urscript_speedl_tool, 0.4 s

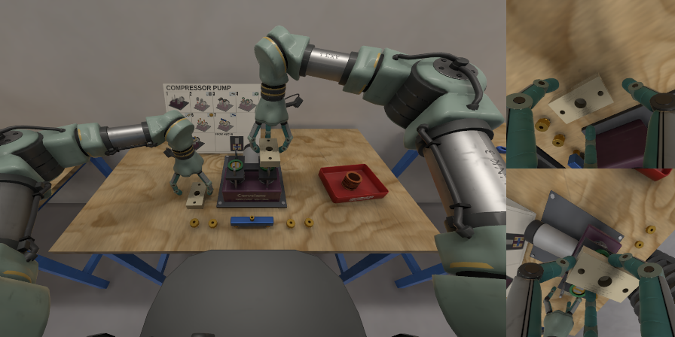R 48 324 423, 0 100 0, 0 0 -100, 57, tips 0 -33 145, 33 19 146, -33 19 146. L -206 484 393, 0 100 0, -1 0 100, 105, tips 0 60 147, 52 -30 147, -52 -30 147. Base. Head 0 45. Camera 529, 0 71 70, 100 0 0

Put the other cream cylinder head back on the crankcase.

speedl(in_tool([-0.002, -0.001, 0.003, 0.00, 0.01, 0.02]), a=5) # right
rq_move(179) # right
set_thumb([0.000, 0.000, 0.000]) # right
set_index([0.000, 0.003, 0.002]) # right
set_middle([0.000, 0.000, 0.000]) # right
speedl(in_tool([0.000, -0.002, 0.014, 0.00, 0.00, 0.00]), a=5) # left
rq_move(83) # left
set_thumb([0.000, -0.019, 0.000]) # left
set_index([-0.016, 0.010, 0.000]) # left
set_middle([0.017, 0.011, 0.000]) # left
set_base([0.000, 0.000, 0.000])
set_head([0.00, 0.00])
